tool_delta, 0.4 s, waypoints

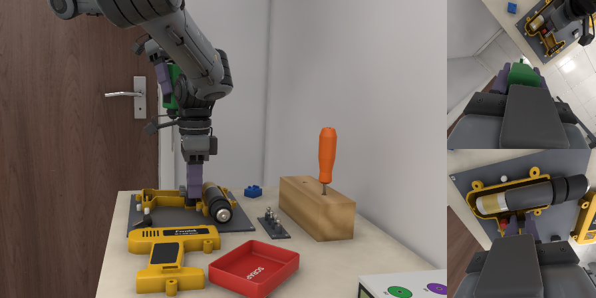R -56 257 852, 1 100 0, 17 0 -98, 18. L -118 57 1046, 24 95 -22, -64 -1 -77, 46. Base. Camera 297, 0 19 98, 100 -2 0

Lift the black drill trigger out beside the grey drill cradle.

R495515462500500500482 L500500499500500500491 B500500500
